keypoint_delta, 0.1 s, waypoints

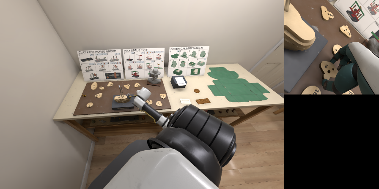R -23 668 500, 0 100 0, -21 0 98, 26, tips 15 18 124, 15 75 125, 7 44 71, -10 40 64, -21 39 57. Base. Head -45 50. Camera 694, 0 77 64, 100 0 0

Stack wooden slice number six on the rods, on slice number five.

R494454514497501513504501485t501511498i501488498m500500495r500500495l501501498 B499500500 E505501
